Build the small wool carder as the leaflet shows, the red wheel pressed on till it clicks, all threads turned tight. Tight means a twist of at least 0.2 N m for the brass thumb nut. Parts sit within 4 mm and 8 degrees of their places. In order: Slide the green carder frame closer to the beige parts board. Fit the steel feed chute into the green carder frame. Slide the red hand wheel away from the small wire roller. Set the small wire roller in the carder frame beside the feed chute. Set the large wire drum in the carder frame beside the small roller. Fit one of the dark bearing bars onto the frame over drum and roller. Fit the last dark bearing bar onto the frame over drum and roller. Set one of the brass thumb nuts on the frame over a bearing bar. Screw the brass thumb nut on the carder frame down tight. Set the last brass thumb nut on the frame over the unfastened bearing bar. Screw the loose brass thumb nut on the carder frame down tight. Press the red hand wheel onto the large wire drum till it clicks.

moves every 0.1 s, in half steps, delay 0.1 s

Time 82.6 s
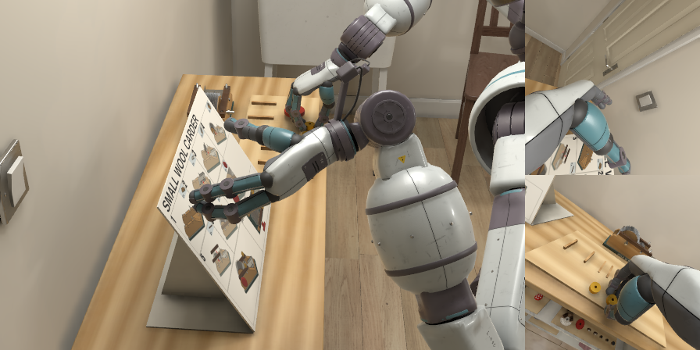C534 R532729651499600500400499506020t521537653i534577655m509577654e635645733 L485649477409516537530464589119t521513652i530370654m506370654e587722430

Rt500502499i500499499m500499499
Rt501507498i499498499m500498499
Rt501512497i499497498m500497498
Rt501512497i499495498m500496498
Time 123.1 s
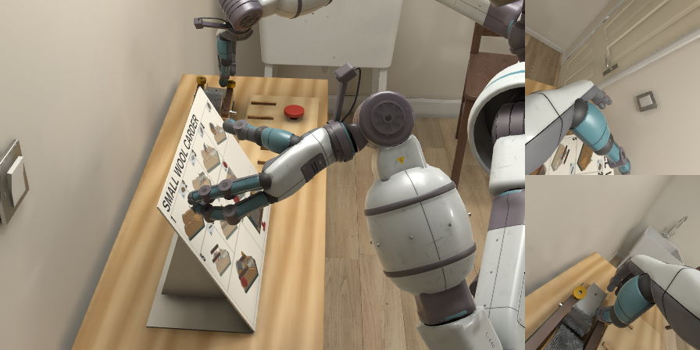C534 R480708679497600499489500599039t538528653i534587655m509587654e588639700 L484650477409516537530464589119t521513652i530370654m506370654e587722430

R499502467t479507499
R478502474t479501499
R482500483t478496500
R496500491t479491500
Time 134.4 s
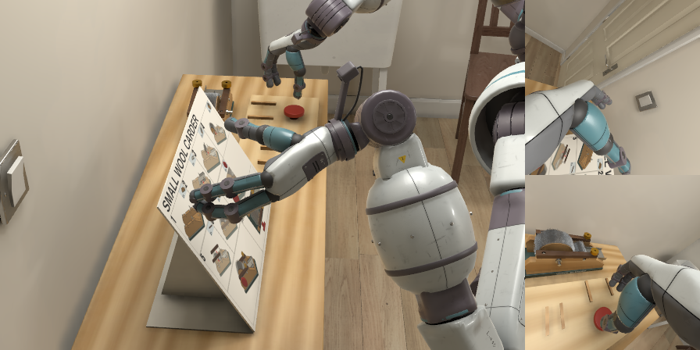C534 R517712667499600499434500576067t521514653i534602654m509602654e620629721 L485649477409516537530464589119t521514652i530370654m506370654e587722430

R518522498
hold
hold
R500502500
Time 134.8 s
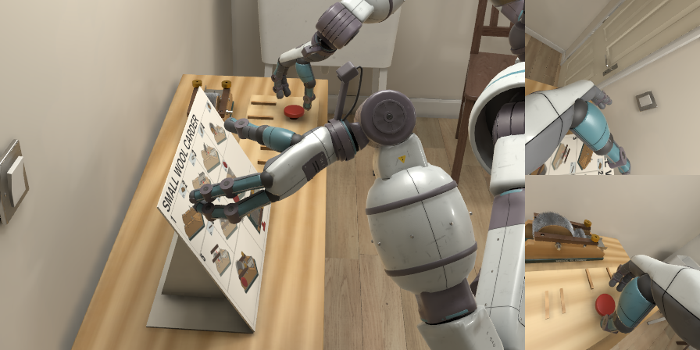C534 R522719666499600499435500576067t521514653i534602654m509602654e621632723 L485649477409516537530464589119t521514652i530370654m506370654e587722430

R500510500
R500520500502500499500
R499530498
R499534498e488510496
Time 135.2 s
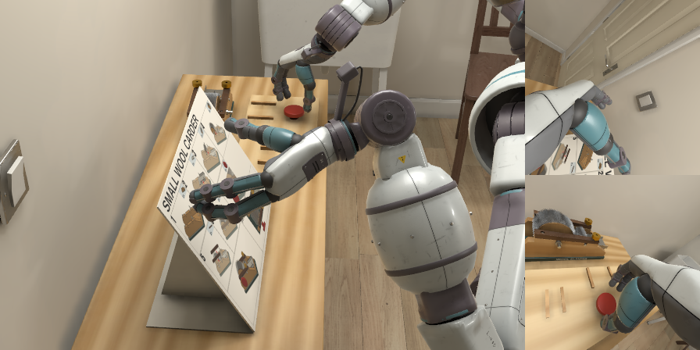C534 R522721666500600499435500576067t521514653i534602654m509602654e620633723 L485649477409516537530464589119t521514652i530370654m506370654e587722430

R500530500499500498500e492510498
R500520500
R501510502
hold
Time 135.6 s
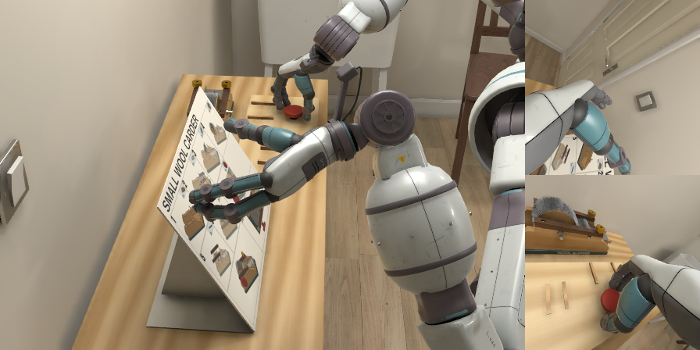C534 R522727666501600499435501576067t521514653i534602654m509602654e618636723 L485649477409516537530464589119t521513652i530370654m506370654e587722430

R500500500
Rt500504500i500498500m500499500
Rt500507500i500495500m500495500
hold
Rt500505500i500495500m500495500
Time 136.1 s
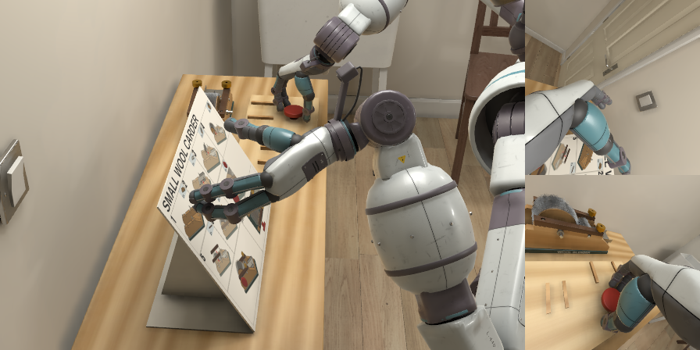C534 R522727666500600499435501576063t521517653i534600654m509600654e618636723 L485649477409516537530464589119t521513652i530370654m506370654e587722430

Rt500504500i500495500m500495500
Ri500495500m500495500
Rt500503500i500496500m500495500
Rt500504500i500496500m500495500
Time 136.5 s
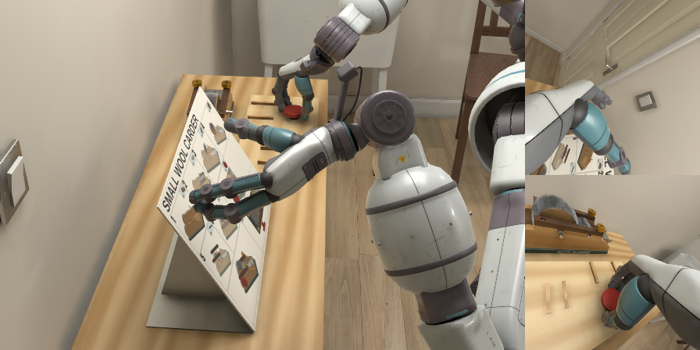C534 R522727666500600499435501576051t521523653i534594654m509594654e618636723 L485649477409516537530464589119t521514652i530370654m506370654e587722430

Rt500499500i500496500m501500500
Rt501512498i499495500m500495499
Rt502525494i498490498m500489496
Rt503536490i498485497m499484495
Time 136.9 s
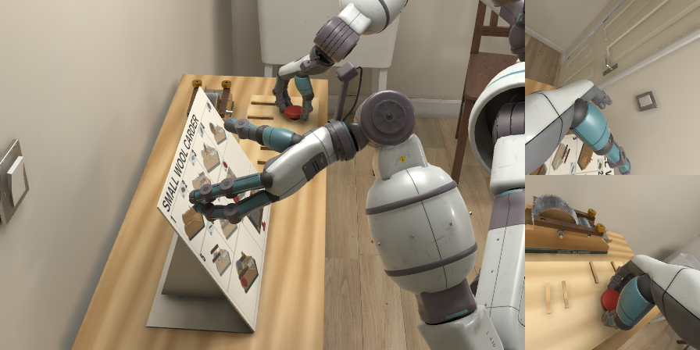C534 R522727666500600499435501576047t521524653i534591655m509591654e618636723 L485649477409516537530464589119t521514652i530370654m506370654e587722430

hold
Rt503535491i498482496m499482495
hold
hold
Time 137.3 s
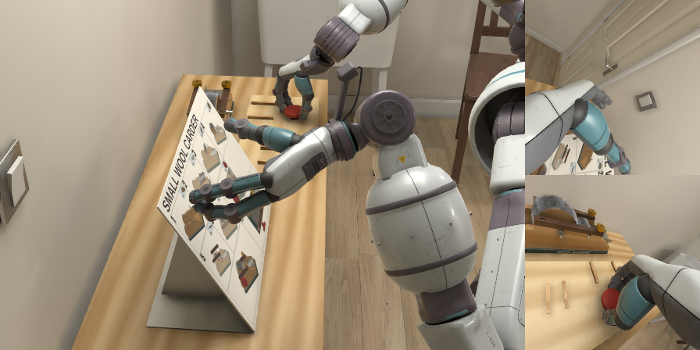C534 R522727666500600499435501576045t521526653i534591655m508591654e618636723 L485649477409516537530464589119t521514652i530370654m506370654e587722430

hold
R500490500 L499486506497502499500t500499501i500501501m500502500
R500478500503500501500 L496468512493506497500t500495501i500505501m500505500
R496466498506496501500 L492444524488512496500t500492501i500508501m500508500
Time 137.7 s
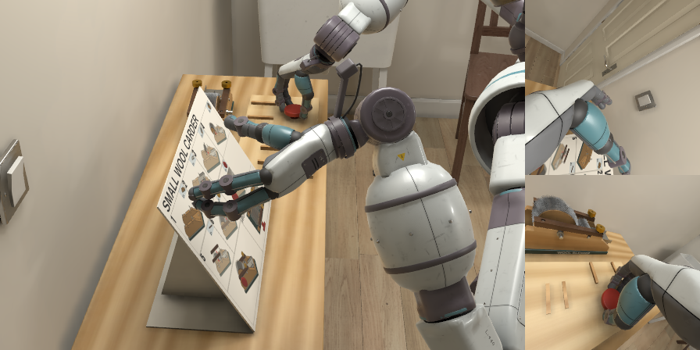C534 R522726666500600499435501576045t521526653i534591655m508591654e618636723 L484647478409517538531465589119t521514652i530371654m506371654e586721430

R496464493510490501500e497472488 L490430536484516494500t500489501i500509500m500510500
R494466492518482502500e494466484 L487438552481518493500t500489501i500505499m500511500
R493472490524476503500e489468481 L487460567481520493500i500503498m500511500
R492478488526474502500 L487490581481520493500t500496499i500504499m500511500
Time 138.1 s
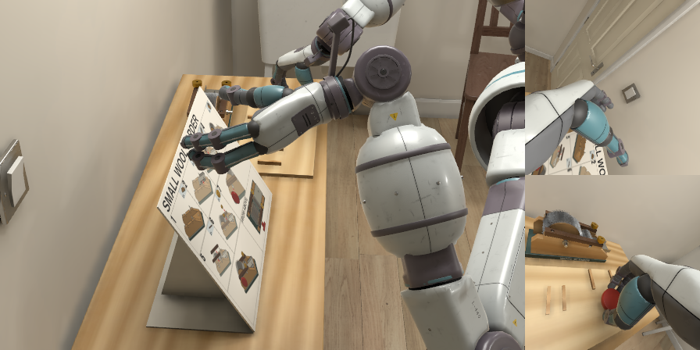C534 R521719665499600510428492569045t521526653i534591655m508591654e618630721 L482635488415526546540475588096t522500656i530384655m506383654e576706427

R491478489526474502500 L487512593480520492500t500498498i500507499m500511500
R491480489526474502500 L487524600480522492500t500495499i500509500m500505500
R491478489527474504500e489508495 L487526603478522493500t500492500i500510500m500505500
R493478490527474504500e494508499 L489528602479522495500t500490500i500505500m500504500
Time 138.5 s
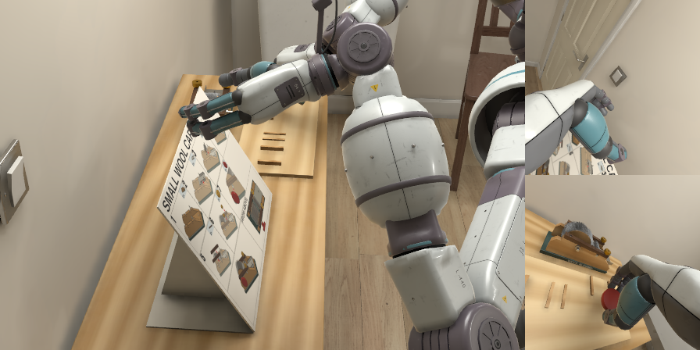C534 R519713664493596528417479551045t521526653i534591655m508591654e616625717 L480638508425538553552485584081t522495653i530392655m506394654e570693426

R493482490527474504500e495498496 L489526602481522493500t500496500i500504500
R493480490527474504500e496510501 L489526602481520493500t500497500
R493480490526474502500e498516504 L489526602480520492500i500502500m500501500
R493480493526474502500 L488528604480522492500t500492500i500506500m500503500
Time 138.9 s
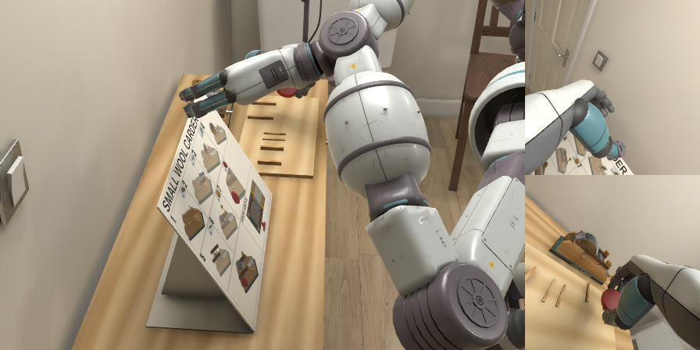C534 R517709662484588545409469529045t521526653i534591655m508591654e614626717 L478645530435550557563494577070t522488653i530397655m506398654e563677427

R493482493527474504500 L487526603480522492500t500498500i500501500m500499500
R493482490527472504500e506508506 L487526603480522492500i500499500m500499500
R493480490526474502500e508516512 L487524603481522493500
R493484493526474502500 L488526604481520493500e452408554
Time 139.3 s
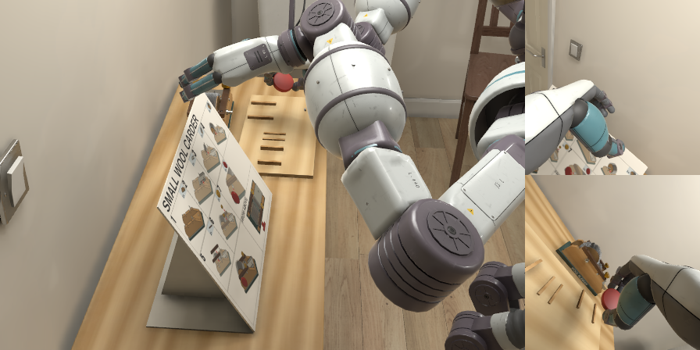C534 R515704660472577557407464503045t521526653i534591655m508591654e615626717 L476651552448563558575501567066t522485653i530399655m506398654e554656433

R491486489527472504500e507508507 L488524604481520493500e450412562
R488494489527474504500e504526514 L488528604480522492500
R485498488527474504500e501520509 L485524604481522493500
R482502488526474502500 L486524605481520493500
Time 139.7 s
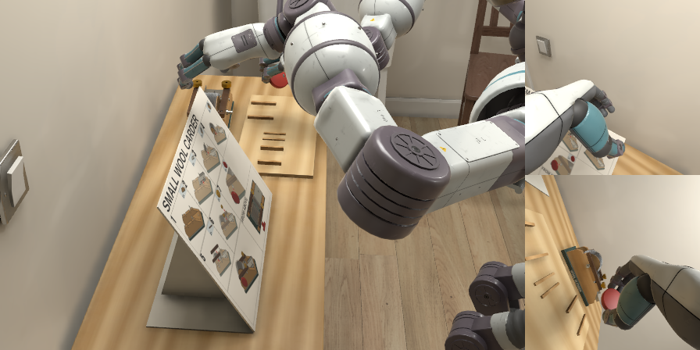C534 R512701659459564565409464478045t521526653i534591655m508591654e616629719 L474657574460574554584506554067t522486653i530398655m506398654e543637446

R484504487526474502500 L486526605481520493500
R483504485527472504500e505520511 L486526605481522493500
R481504486527472504500e509528518 L488526604481522493500
R481504489526474502500 L486526605481520493500
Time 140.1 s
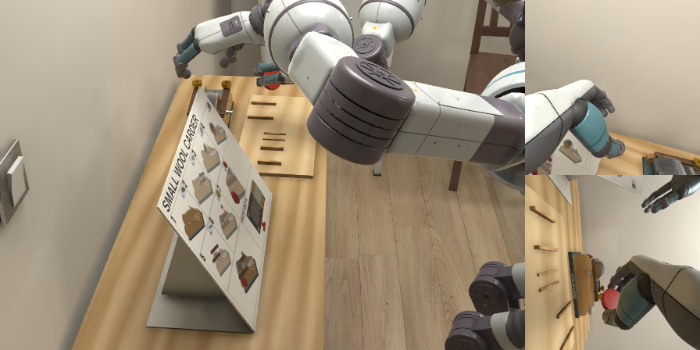C534 R508701655444549567417469454045t521526653i534591655m508591654e616631720 L471664597472583548592508539067t522486653i530398655m506398654e534621466

R482504491526474502500 L486526605481520493500
R483506490526472502500e513524516 L488526604481520493500e463470607
R484510491526472502500e516534520 L489532602481520493500
R487514494525474505500 L488544597481522493500
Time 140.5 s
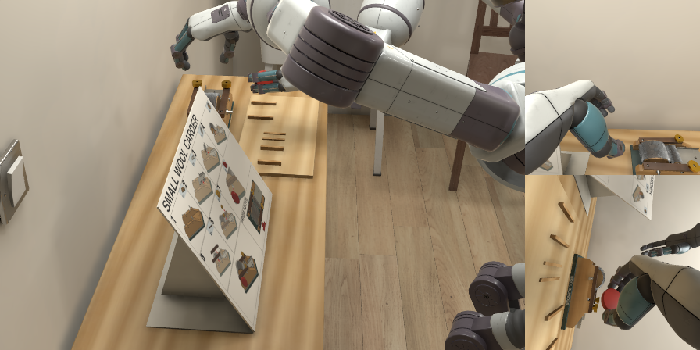C534 R503701653431535563428479433045t521526653i534591655m508591654e617634722 L469670618483591538597508524067t522486653i530398655m506398654e526611489

R488520493527472504500t502534490m500482494 L490556589481522493500
R491522494526472502500 L493568579481520493500e465522588
R491522497526474502500e521534520 L494574574481520493500e458550581
R489524498526474502500e522540522 L494576569482520495500e454572572
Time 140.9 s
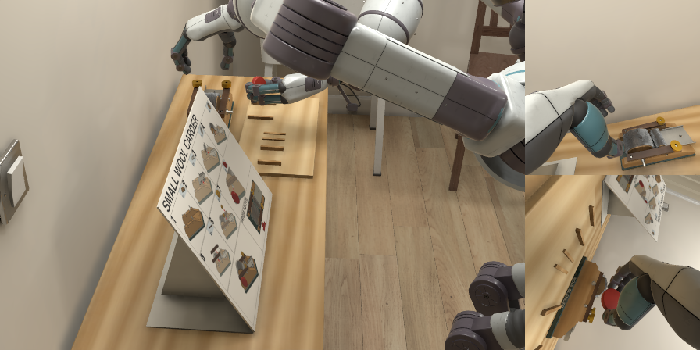C534 R501705651418522554444493418045t521526653i534591655m508591654e619638724 L468683637494597525600504508067t522486653i530398655m506398654e519611510

R489528498526472502500e516524513 L495572564485518496500e460574566
R491524497527472504500e513506508 L496552548489512495500e472558548
R492524496527474504500 L497532528493508497500e483538533
R492522496526474502500 L501512512
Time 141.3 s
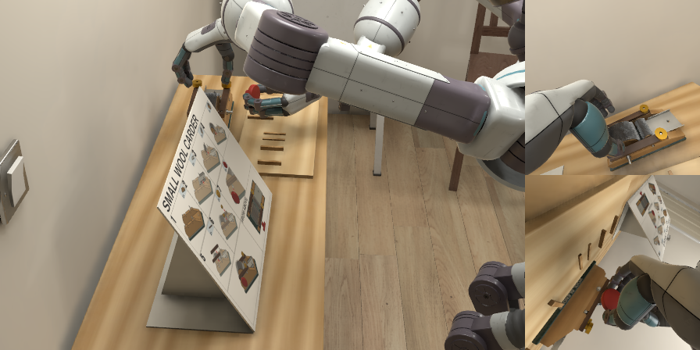C534 R498710650409510540461509408045t521526653i534591655m508591654e623643727 L467697648500599515600500496067t522486653i530398655m506398654e511625524

R491522497526474502500 L502504503
R491524497526472502500
R490524499526474502500 L500500500500500500500
R490520499526474502500
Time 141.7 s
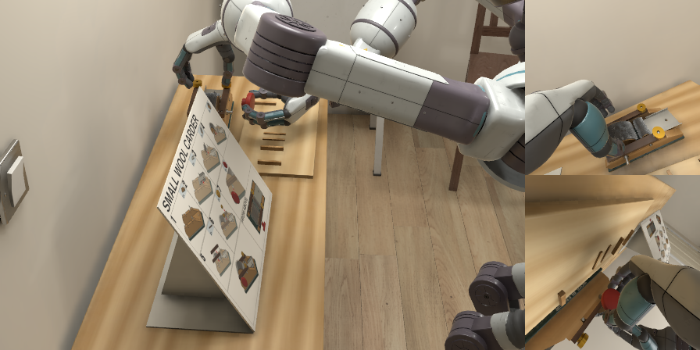C534 R496715648403502522479527406045t521526653i534591655m508591654e624645728 L468698649500599514600501495067t522486653i530398655m506398654e510627526

R489518498523476502500
R492514498517482501500e499510503
R494510499513490501500
R497504499506494501500
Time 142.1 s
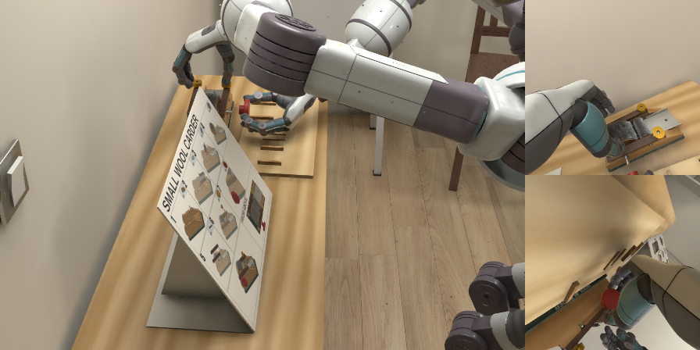C534 R494718648400499507493541409045t521526653i534591655m508591654e625649730 L468698649500599514600501495067t522486653i530398655m506398654e510627526

hold
hold
hold
L498508497
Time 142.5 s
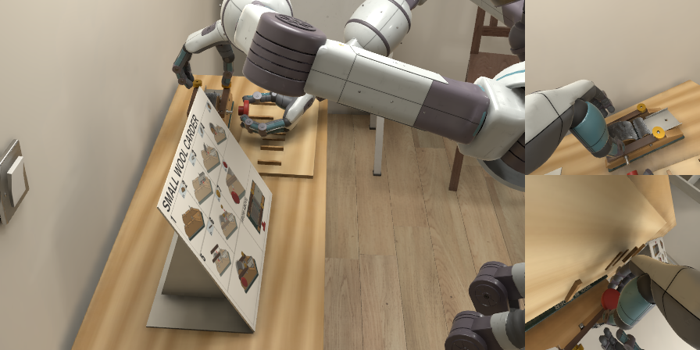C534 R493719648400498505494543410045t521526653i534591655m508591654e626650730 L468698649500599514600500495067t522486653i530398655m506398654e510627526

R497500499t503536490i498481496m500481494 L498518494
R494502499501502497500 L499530491
R493502497 L498536489
R493502497501502497500 L499538491
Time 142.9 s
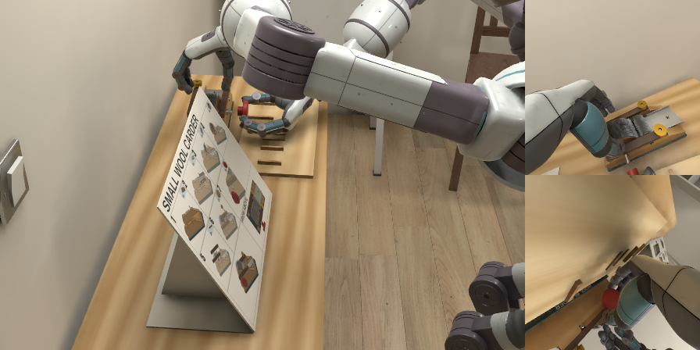C534 R493719647400499506494543410045t521526653i534591655m509591654e625649729 L467702648500599514600500495067t522486653i530398655m506398654e510629526

R494504499 L501534497
R496502501499500498500 L501526502
R497502499 L501518502498502501500
R498500501 L500508500
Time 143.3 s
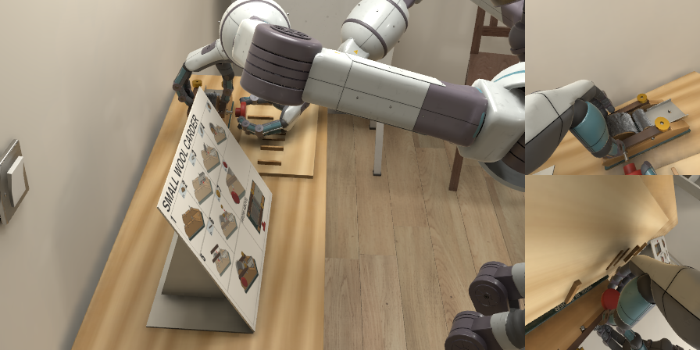C534 R492720647400501507494542410045t521526653i534591655m509591654e623648728 L467709647500599514600501495067t522486653i530398655m506398654e509631525

hold
hold
Lt500499500i500502500m500502500
Lt500495500i500505500m500505500
Lt500492500i500508500m500509500
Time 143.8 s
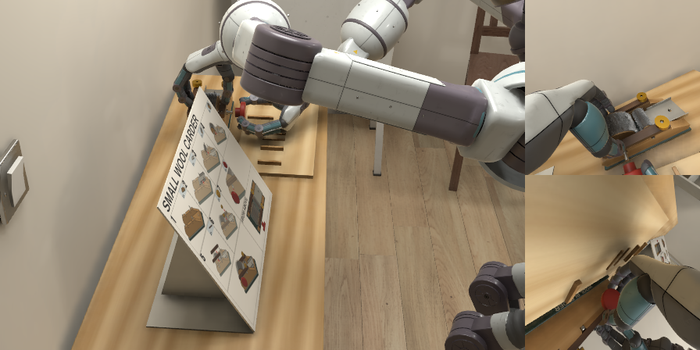C534 R491720647400501507494542410045t521526653i534591655m509591654e623648728 L467710647500599513600501494067t522486653i530398655m506398654e509632526

Lt500490500i500506500m500510500
Lt500492499i500505499m500503499
Rt504536489i498481495 Lt501482496i500512498m500504498
Lt502469492i500520496m500508497
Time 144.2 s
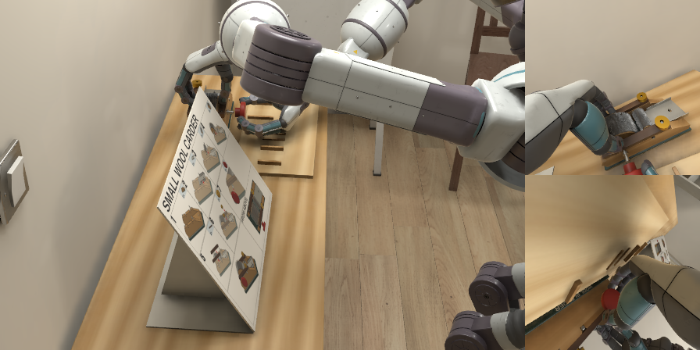C534 R491720647400501507494542410045t521526653i534591655m509591654e623648728 L467710647500599513600501494051t522478653i530406655m506406655e509632526

L500500500t503467491i500521495m500511497
Lt503466491i500525495m500514497
Lt503467491
Lt503469492i500523495
Lt502472493i499520496m500511498
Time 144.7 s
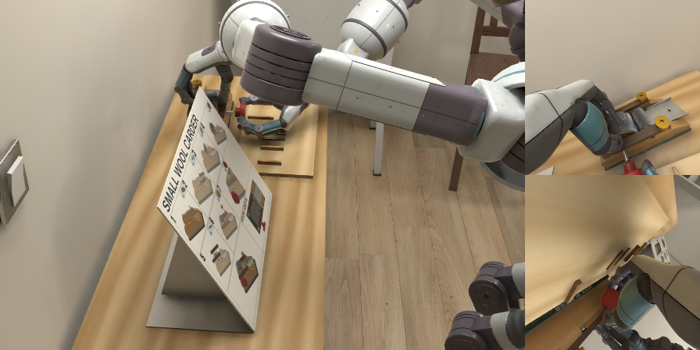C534 R491720647400501507494542410044t521526653i535590654m509591654e623648728 L467710647500599513600501494047t522475653i530408654m506407654e509632526

Lt502476495i499516497m500509498
Lt502479496i500514497m500508498
Lt501482497i500512498m500507499
Lt501485497i500511498m500506498
R497500499 Li500510499m500505499
R496500501
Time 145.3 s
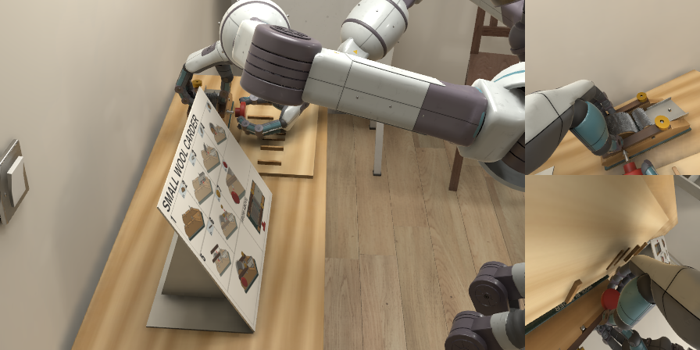C534 R491720647400501507494542410044t521526653i535590654m509591654e623648728 L467710647500599513600501494048t522476653i530408654m506407654e509632526

R493500500 Lt501482497i500511498m501506499
R491500501 Lt501480497i500513498m501507499
R493500500
R494500499 Lt501481496m500507498
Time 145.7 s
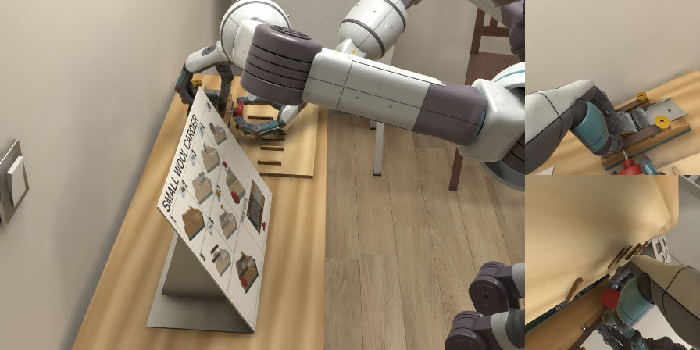C534 R490720647400501507494542410044t521526653i535590654m509591654e622649728 L467710647500599513600501494048t522476653i530408655m506407655e509632526

Rt505537489 Lt501482497i499512498
Lt501483497i499511498m500506498
R500500500 Lt501484497
Li500510498
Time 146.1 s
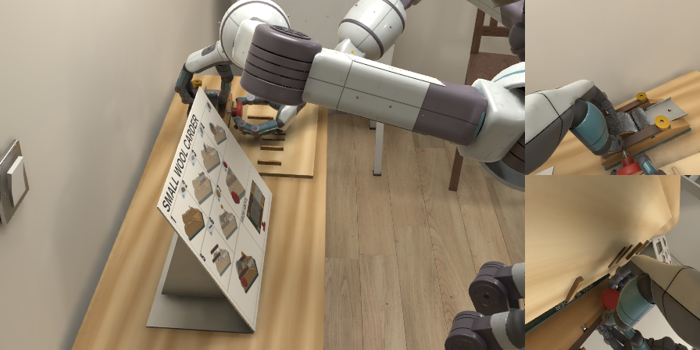C534 R489720647400501507494542410044t521526653i535590654m509591654e622649728 L467710647500599513600501494048t522477653i529408655m506407654e509632526

hold
R497500499
R494500502 Lt501481497i500512498
R491500501 Lm500507499
R487502502 Lt502480497
R484502501 L503500501
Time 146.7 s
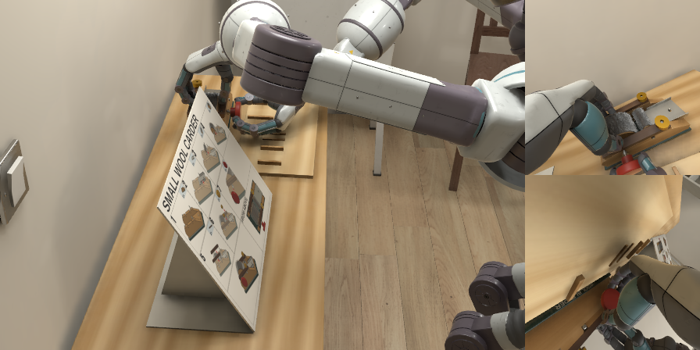C534 R488719647400501507494542410044t521526653i535590654m509591654e621649728 L467710647500599513600501494048t522477653i530408655m506407654e509632526

R484500501 Lt502482497m500507498
R481500501 L506502501t501485497
R477500501 L506502501t501487497i500512498
R475500502 L506502501501500497500m500508498
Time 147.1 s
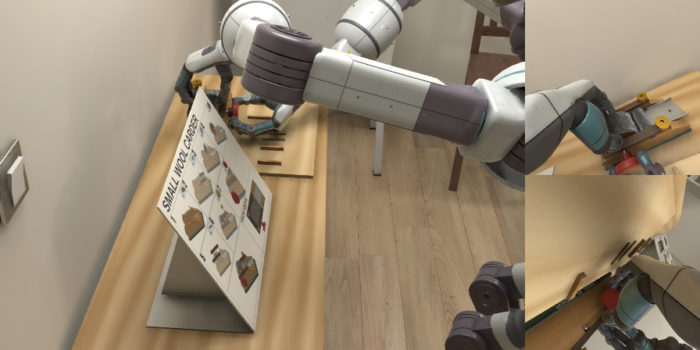C534 R487720647400501506494542410044t521525653i534590654m509590654e620650727 L467709647499599513600502494048t522475653i530406655m506405655e509632526

R475500502 Li500513498e499504498
Lt501485497i500516497m500510497
R476500504 Lt501483497i500518497m500511498
R481500503 Lt502482496m500512497
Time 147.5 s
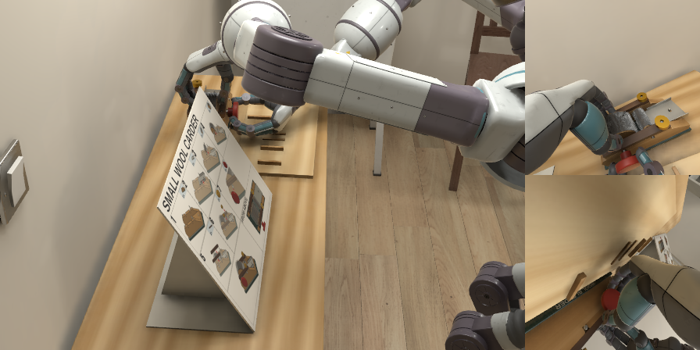C534 R486720647400501507494542410044t521525653i534589654m509590654e620651727 L467709647499599514600501494048t522474653i530405655m506405655e509632525

R488500503e496498498 L501504502t502481496
R492500503e500498500 L499504503t502482496i499518497
R498500501e504498502 L498502501m500511498
Re500500500
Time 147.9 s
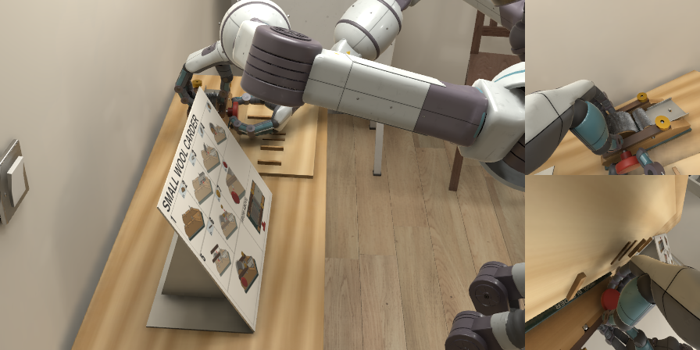C534 R487720647400500507494542410044t521525653i534589654m509590654e620650727 L467710647500599514600501494048t522474653i530406655m506406655e508632525

Lt501481496i500515497m500509498
hold
Lt501482497
R498500501 Li500514498m501508498
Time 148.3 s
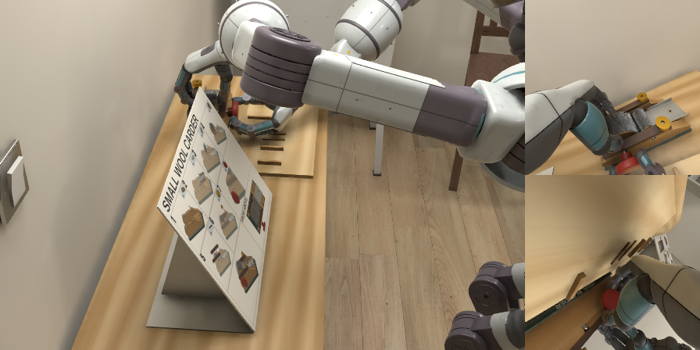C534 R487720647400501507494542410044t521525653i535590654m509590654e620650727 L467710647500599514600500494048t522476653i530407655m506406655e508632525

hold
R501500502
R503500501 L501502502
R504500499
Lt501483497i499513498m500507498
Li499512498
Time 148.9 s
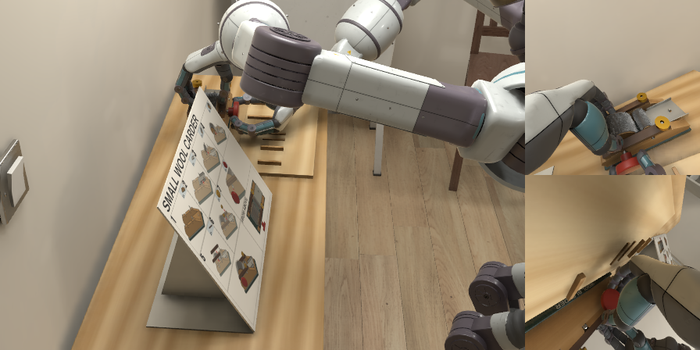C534 R487720647400501507494542410045t522525653i535590654m509590654e621650727 L467710647501599514600500494048t522476653i530408655m506407655e508632525

L497502499t501483497
Li500511498
Rt502529493i498487498m500487496 Lt500487498i500508498m500505499
Rt500510498i499496499m500495499 Lt500496500i500503500m500501500
Rt500499500i500500499m499500500 Lt501500500i500499500m500499500
Ri500501500m500501500 Lt500501500
Li500499500m500499500
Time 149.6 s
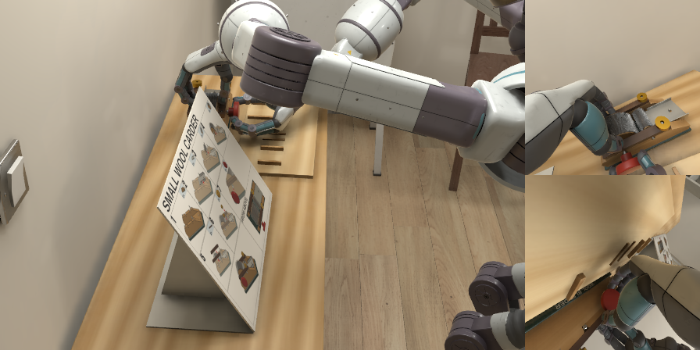C534 R487720647400501507494542410047t521523653i535591654m509591654e621650727 L467710647501599514600500494051t522478653i530407655m506407655e508632525

Rt500500499i500501500m500501500 Li500499500m500498500
Rt500498500i500502500m500503500 Lt500502500i500497500m500496500
Rt500493500i500507500m500507500 Lt500506500i500493500m500492500
Rt500491500i499510500m500510500 Lt499508500m500490500
